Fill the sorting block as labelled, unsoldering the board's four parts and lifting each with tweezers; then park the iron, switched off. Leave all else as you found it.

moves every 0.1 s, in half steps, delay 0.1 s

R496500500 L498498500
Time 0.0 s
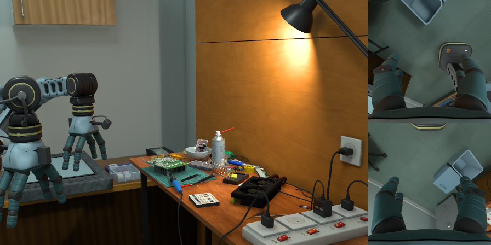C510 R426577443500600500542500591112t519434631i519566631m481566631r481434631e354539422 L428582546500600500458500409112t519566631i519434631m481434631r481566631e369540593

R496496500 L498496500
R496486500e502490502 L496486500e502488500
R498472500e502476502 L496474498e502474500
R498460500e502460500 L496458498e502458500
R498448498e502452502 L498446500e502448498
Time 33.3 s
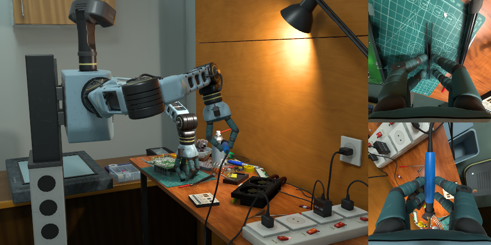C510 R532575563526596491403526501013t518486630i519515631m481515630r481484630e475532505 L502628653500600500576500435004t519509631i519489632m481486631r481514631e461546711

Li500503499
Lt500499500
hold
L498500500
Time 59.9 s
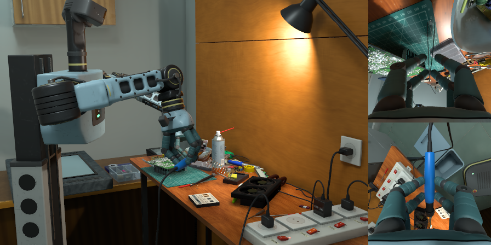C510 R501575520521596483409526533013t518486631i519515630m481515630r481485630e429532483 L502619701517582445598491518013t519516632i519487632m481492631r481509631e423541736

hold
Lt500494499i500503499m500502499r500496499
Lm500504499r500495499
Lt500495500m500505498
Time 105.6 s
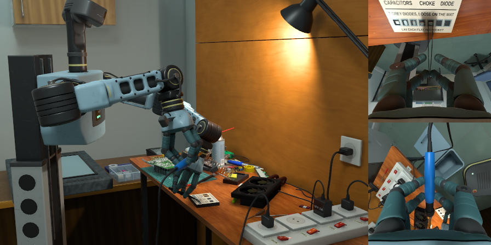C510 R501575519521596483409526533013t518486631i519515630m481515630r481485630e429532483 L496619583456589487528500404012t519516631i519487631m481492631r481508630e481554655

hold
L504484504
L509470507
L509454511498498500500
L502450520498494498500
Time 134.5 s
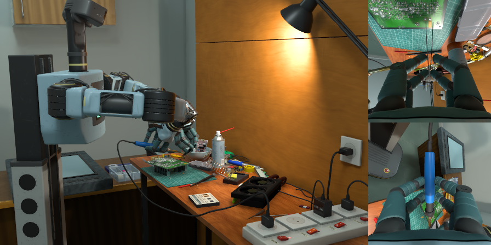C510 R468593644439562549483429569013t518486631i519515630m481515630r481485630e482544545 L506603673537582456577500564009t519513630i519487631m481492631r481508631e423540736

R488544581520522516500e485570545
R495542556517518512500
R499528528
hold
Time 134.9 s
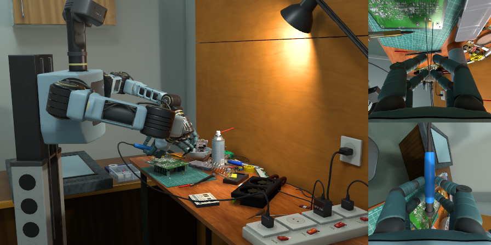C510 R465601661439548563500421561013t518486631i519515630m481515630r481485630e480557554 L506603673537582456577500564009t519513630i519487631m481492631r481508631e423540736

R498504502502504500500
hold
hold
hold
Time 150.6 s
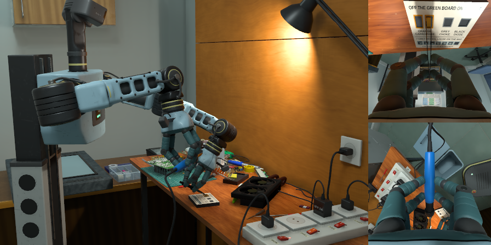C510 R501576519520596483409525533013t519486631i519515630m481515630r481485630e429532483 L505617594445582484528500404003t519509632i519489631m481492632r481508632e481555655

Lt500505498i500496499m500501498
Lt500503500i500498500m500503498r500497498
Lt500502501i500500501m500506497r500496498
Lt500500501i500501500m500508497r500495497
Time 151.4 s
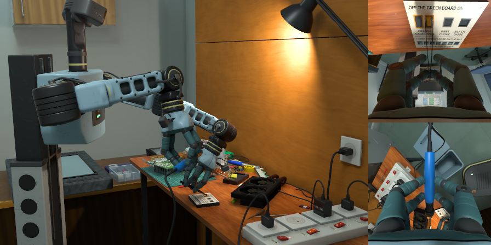C510 R501576519520596483409525533013t519486631i519515630m481515630r481485630e429532483 L505617594445582484528500404012t519515631i519487630m481493630r481509630e481555655

L513472508
L515460510500498500500
L508456515500494498500
L487462539503482494500
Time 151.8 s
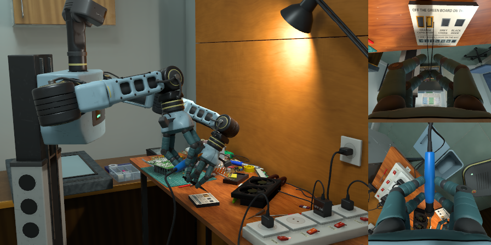C510 R501576519520596483409525533013t519486631i519515630m481515630r481485630e429532483 L507613594446582483529500404012t519515631i519487630m481493630r481509630e481553654

L466470567503470492500
L456480598505460491500e496480675
L462490620505454489500e473478678
L472498634507450489500e454476668
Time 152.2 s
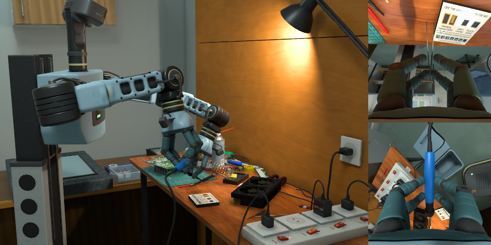C510 R501576519520596483409525532013t519486631i519515630m481515630r481485630e429532483 L503608606455586476546500411012t519515631i519487630m481493630r481509630e483550676

L482504639509448489500
Rt499524488i501461472m501461473r501539472 L492508640511448491500
L500512641511450491500
L511518634511452493500
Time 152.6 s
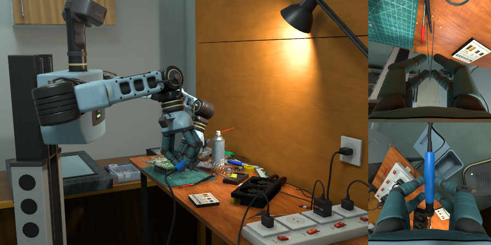C510 R501576519520596483409525533013t519486631i519515630m481515630r481485630e428532483 L501609630470590469572499430012t519515631i519487630m481493630r481509630e473545705

L518522621511456493500
L525526596511464495500
L528526570508474497500
L523520541506484499500
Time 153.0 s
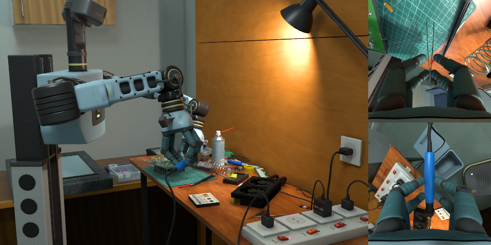C510 R501576519520596483409525533013t518486631i519515630m481515630r481485630e429532483 L505613650482593468587499451012t519515631i519487630m481493630r481509630e461544719

hold
hold
hold
hold
hold
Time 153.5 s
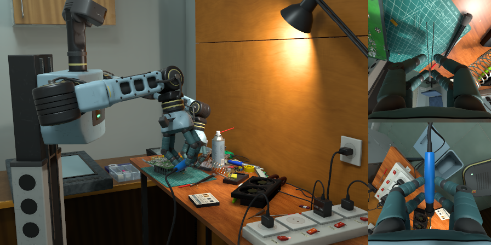C510 R501576519520596483409525532013t518486631i519515630m481515630r481485630e429532483 L507615654484594469589500455012t519515631i519487630m481493630r481509630e460545720

L500500500
L500500498500498500500
hold
hold
hold
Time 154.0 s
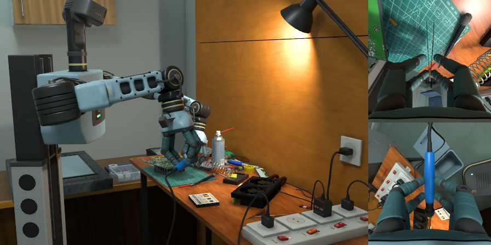C510 R501576519520596483409525533013t518486631i519515630m481515630r481485630e429532483 L508615653484594469590500456012t519515631i519487630m481493630r481509630e460545720

L490502499496480502500
L482504496492458503500
R498498502 L472508495486438502500
L471510493484430502500
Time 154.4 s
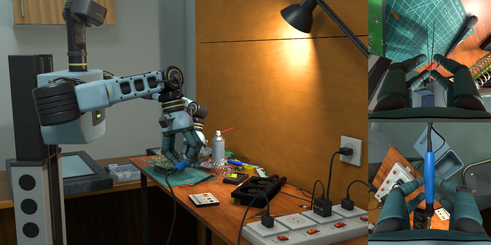C510 R501576519520596483409525532013t518486631i519515630m481515630r481485630e429532483 L506616653489593464595500470012t519515631i519487630m481493630r481509630e458545721

L473512493484434500500e450500532
L479514491486444500500e463498522
L487518490490462501500
L493520489494478499500
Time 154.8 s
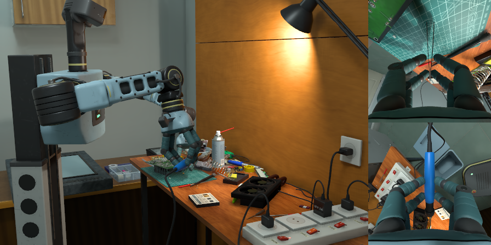C510 R501576519520596483409525533013t518486631i519515630m481515630r481485630e429532483 L502618651504589455600500508012t519515631i519487630m481493630r481509630e449545727

L497514492498490500500
hold
hold
hold
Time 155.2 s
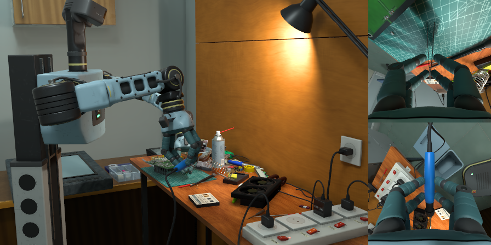C510 R501576519520596483409525532013t518486631i519515630m481515630r481485630e429532483 L502621650507588454599500515012t519515631i519487630m481493630r481509630e449546728

L494498513
L493496525
L492496537
L491496539
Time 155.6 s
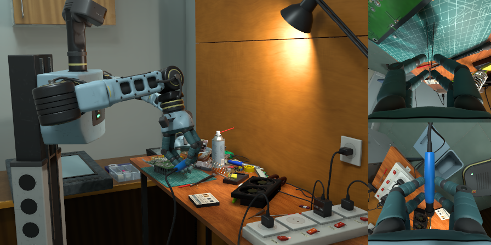C510 R501576519520596483409525532013t518486631i519515630m481515630r481485630e429532483 L501620652507588454599500515012t519515631i519487630m481493630r481509630e447546729

L492500535
L493504529
L496504518
hold
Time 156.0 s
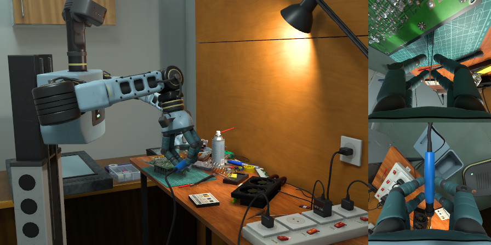C510 R501576519520596483409525533013t518486631i519515630m481515630r481485630e429532483 L500621658507588454599500515012t519515631i519487630m481493630r481509630e443545731

hold
L498500502
hold
Lt500495500i500504501m500501500r500496500
Lm500502500r500495500
Lm500503500
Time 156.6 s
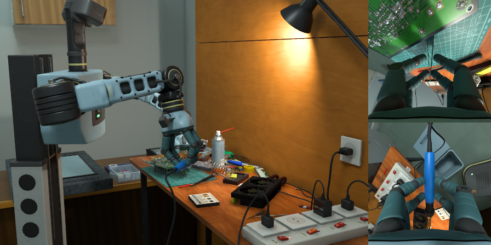C510 R501576519520596483409525532013t518486631i519515630m481515630r481485630e429532483 L500621659507588454599500515010t519514632i519487630m481492630r481509631e442545731

Lm500506498r500493497
Lt500497499i500503500m500508497r500492497
Li500504500r500493497
hold
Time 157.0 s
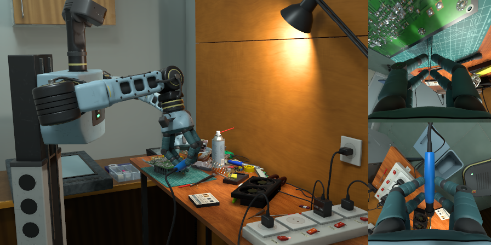C510 R501576519520596483409525532013t518486631i519515630m481515630r481485630e429532483 L500621659507588454599500515004t519510632i519490631m481492631r481508631e442545731

hold
hold
hold
L501494490
L503492478
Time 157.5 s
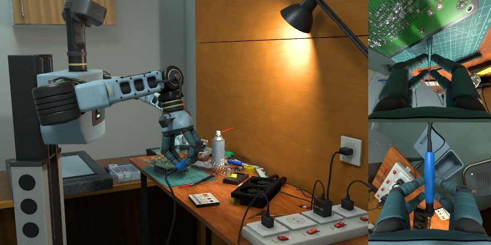C510 R501576519520596483409525532013t518486631i519515630m481515630r481485630e429532483 L500621659507588454599500515003t519510631i519490632m481492631r481508631e442545731

L504490464
L505492458
L505486460
L504480466
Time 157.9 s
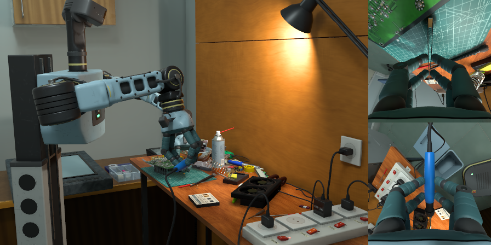C510 R501576519520596483409525533013t518486631i519515630m481515630r481485630e429532483 L501620653507588454599500515003t519510631i519490632m481492631r481508631e445546730

L503482478
hold
hold
hold
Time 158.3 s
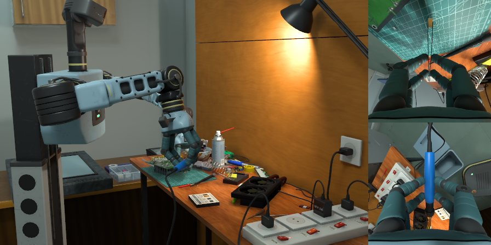C510 R501576519520596483409525532013t518486631i519515630m481515630r481485630e429532483 L502617649507588454599500515003t519510631i519490632m481492631r481508631e448545728

L481494472498522500500
L467488440498546500500
L467486406500572500500e576506449
L479486389500584500500e600508423
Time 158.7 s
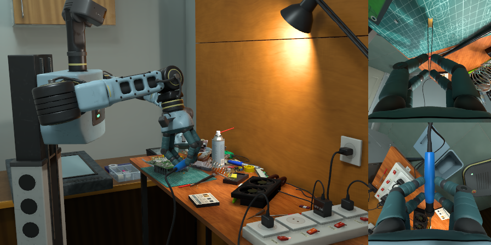C510 R501576520520596482409525532013t518486631i519515630m481515630r481485630e429532483 L498616643499588453600500498003t519510631i519490632m481492631r481508631e451546727

L494488380500590500500e613512394
L502488377498590500500e607516378
L510490378498590500500e599516357
L518490381498590500500
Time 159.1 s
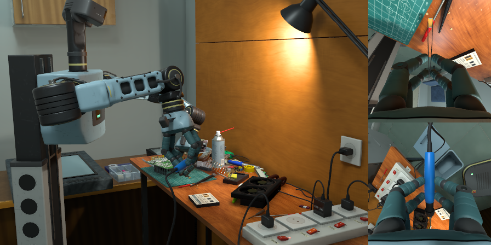C510 R501576519520596482409525532013t518486631i519515630m481515630r481485630e429532483 L497614622474588460584500446003t519510631i519490632m481492631r481508631e469548710

L525492388500586498500
L532494397498580498500
L535498422498568498500
L530502449498552498500
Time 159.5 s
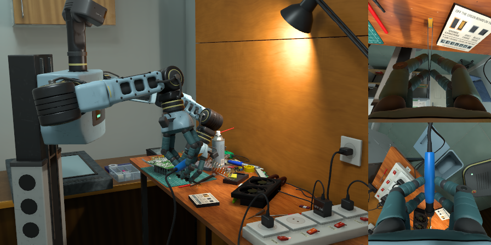C510 R501576519520596482409525533013t518486631i519515630m481515630r481485630e429532483 L502613603457588478546500411003t519510631i519490632m481492631r481508631e482550681

L515514476500532496500
L499522492
L494520501
hold
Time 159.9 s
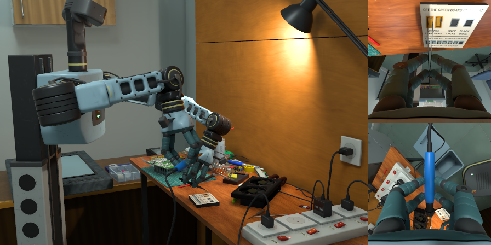C510 R501576519520596483409525533013t518486631i519515630m481515630r481485630e429532483 L504616597454588487528500404003t519510631i519490632m481492631r481508631e483551664

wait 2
L498498502
hold
L494504501
L492510499
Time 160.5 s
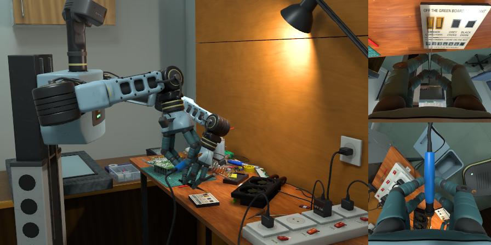C510 R501576519520596483409525533013t518486631i519515630m481515630r481485630e429532483 L504616598455588487528500404003t519510631i519490632m481492631r481508631e483552664

L490512499
L492510499
hold
hold
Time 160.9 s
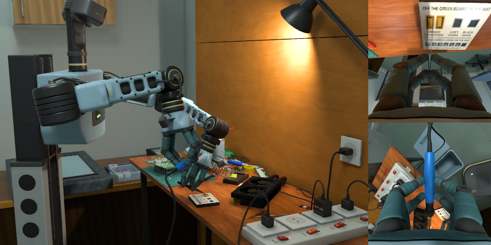C510 R501576519520596483409525533013t518486631i519515630m481515630r481485630e429532483 L503618597455588487528500404003t519510631i519490632m481492631r481508631e482553664

Lt500500499i500500499m500502498r500498498
Li500498499m500503498
Lt500499499i500496499
Lm500506497r500496498
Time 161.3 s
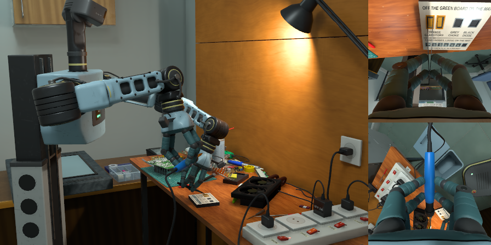C510 R501576519520596483409525533013t518486631i519515630m481515630r481485630e429532483 L503619597455588487528500404004t519510631i519490632m481491631r481508631e482553664

Lt500498500i500500499m500508496r500494497
L498500504t500497501i500503500r500492497
hold
hold
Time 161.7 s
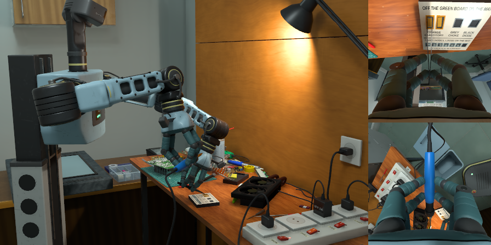C510 R501576519520596483409525533013t518486631i519515630m481515630r481485630e429532483 L503619597455588487528500404005t519510631i519488631m481492630r481508630e482553664

L498498504
hold
hold
Lt500500498i500502499m500504499r500498499
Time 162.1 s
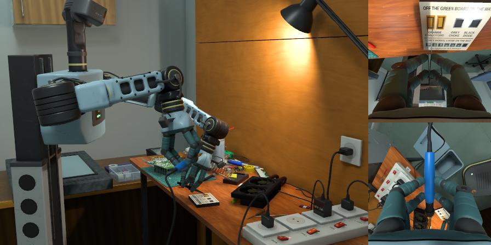C510 R501576519520596483409525533013t518486631i519515630m481515630r481485630e429532483 L503619597455588487528500404004t519509632i519489632m481492630r481508630e482553665

Lt500505499i500497500m500505499r500497499
Lt500505498i500496499r500495498
Lt500506499r500493498
Lt500505500i500498500m500507498
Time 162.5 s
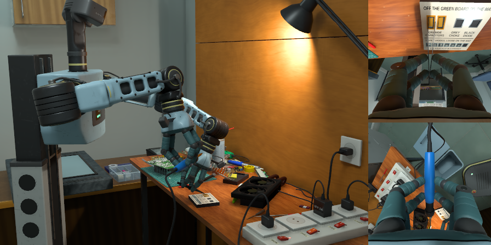C510 R501576519520596483409525533013t518486631i519515630m481515630r481485630e429532483 L503619597455588487528500404009t519513631i519488631m481492631r481508631e482553665

Lt500502502m500508497r500492497
Lt500499502i500500501
hold
hold
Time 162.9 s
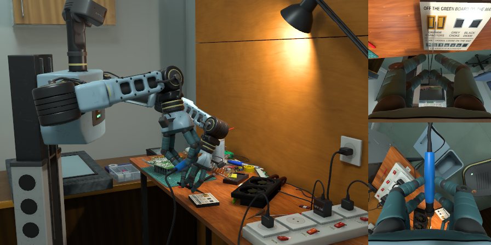C510 R501576519520596483409525533013t518486631i519515630m481515630r481485630e429532483 L503619597455588487528500404015t519517632i519486631m481492631r481508631e482553665

hold
hold
L504486504
L511472507
L515456512
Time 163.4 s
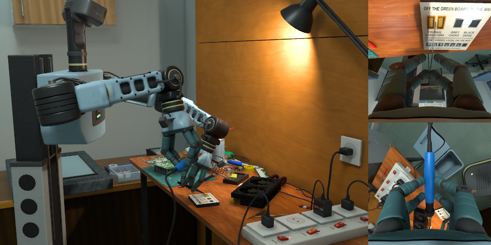C510 R501576519520596483409525533013t518486631i519515630m481515630r481485630e429532483 L503618598455588487528500404013t519515632i519486632m481492631r481508631e482553665

L512452520500498500500
L490458549500494502500
L468468583498492504500
L449480611497490506500
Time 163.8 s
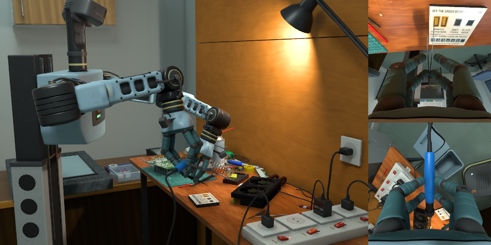C510 R501576519520596483409525533013t518486631i519515630m481515630r481485630e429532483 L504610603455588486530500405013t519515632i519486632m481492631r481508631e483549669

L439488624497490508500
L433496627497488510500
L431500627497488510500
L431506627499488510500e429494623
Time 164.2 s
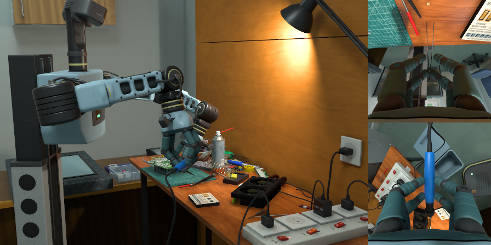C510 R501576519520596483409525532013t518486631i519515630m481515630r481485630e429532483 L494608624453586480537499407013t519515632i519486632m481492631r481508631e478548694

L429508625499488510500e423492610
L432512615499490510500e418492597
L434516601497492510500
L443518576497494508500
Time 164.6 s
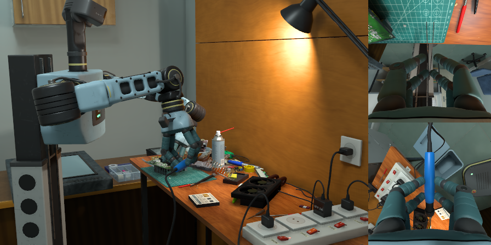C510 R501576519520596483409525533013t518486631i519515630m481515630r481485630e429532483 L482610645451584475544499410013t519515632i519486632m481492631r481508631e465547715

L454520553499494506500
L470516529
L484508512
hold
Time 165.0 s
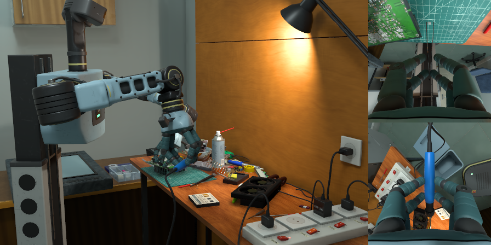C510 R501576519520596483409525533013t518486631i519515630m481515630r481485630e429532483 L475613654450582473547500412013t519515632i519486632m481492631r481508631e454547724

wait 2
Rt501525487i499461472m499461473r499538472
L498502500
L493514495
L485528490
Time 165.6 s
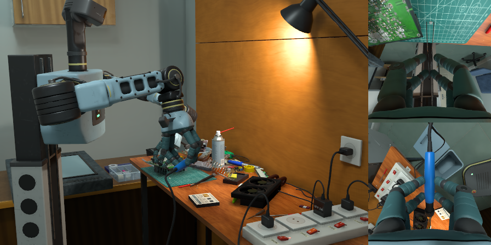C510 R501576519520596483409525532013t519486631i519515630m481515630r481485630e429532483 L475613654450582473547500412013t519515632i519486632m481492631r481508631e454547724

L481532490
L483526492
L489516495
hold
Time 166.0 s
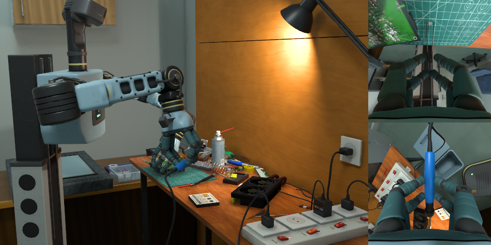C510 R501576519520596483409525533013t519486631i519515630m481515630r481485630e429532483 L473618652449582473547500412013t519515632i519486632m481492631r481508631e455549723

hold
hold
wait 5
Lt500494499i500505500m500503498r500497498
hold
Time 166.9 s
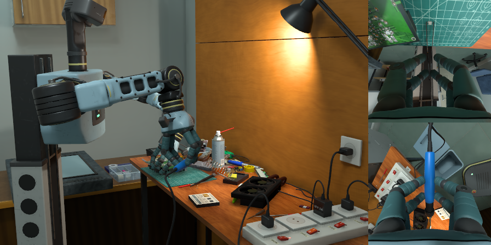C510 R501576519520596483409525533013t519486631i519515630m481515630r481485630e429532483 L472619651449582473547500412013t519515632i519486632m481492631r481508631e455549723

Lm500504498r500496498
Lt500498499i500502499m500506497r500494497
Lt500498499i500503499m500508497r500493497
Lt500498498i500502498m500508496r500492496
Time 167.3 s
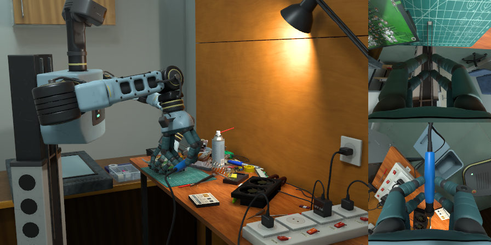C510 R501576519520596483409525532013t519486631i519515630m481515630r481485630e429532483 L472619651449582473547500412004t519510631i519490632m481492631r481508631e455549723

hold
hold
hold
hold
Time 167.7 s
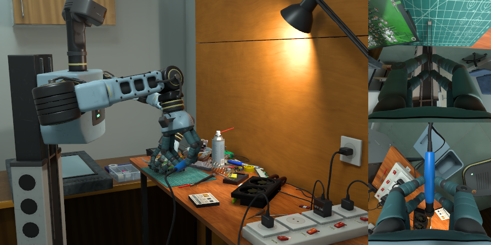C510 R501576519520596483409525532013t519486631i519515630m481515630r481485630e429532483 L472619651449582473547500412003t519509630i519490631m481492630r481508630e455549723

L506478503
L511462507
L509464507
L504480504
hold
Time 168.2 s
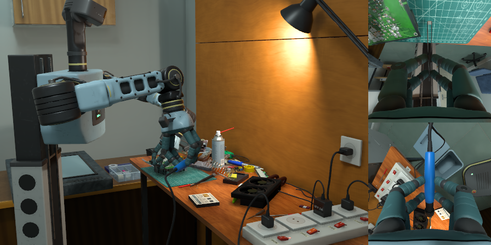C510 R501576519520596483409525532013t519486631i519515630m481515630r481485630e429532483 L473614652450582473547500412003t519509630i519490631m481492630r481508630e454548724

hold
hold
L521496472500482500500
L543494443500464500500
